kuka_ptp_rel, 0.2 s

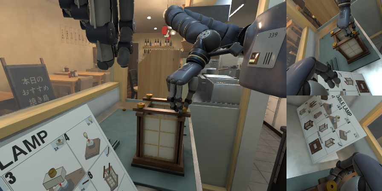R joints 111 8 -113 124 55 -60 97, 383 84 238, 0 0 -100, 83 55 0, 17, tips 11 28 124, 24 60 125, 7 60 126, -10 43 56, -22 42 51. L joints 88 60 -64 72 119 -102 -69, 521 370 384, 0 0 -100, 0 100 0, 20, tips 15 -29 124, 24 -65 125, 6 -64 125, -10 -40 66, -21 -39 60. Torso joints 760. Base. Camera 482 520 380, 4 -97 -24, -100 -5 2

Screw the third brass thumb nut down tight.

R: PTP_REL {A1 0.03, A2 0.09, A3 0.00, A4 0.07, A5 0.01, A6 0.01, A7 -0.02}
R: GRIP(21.0)
R: SET_thumb({thumb_x -1.7, thumb_y -6.4, thumb_z 0.7})
R: SET_index({index_x 0.8, index_y 4.1, index_z 0.8})
R: SET_middle({middle_x 1.0, middle_y 4.8, middle_z 1.0})
L: GRIP(20.4)
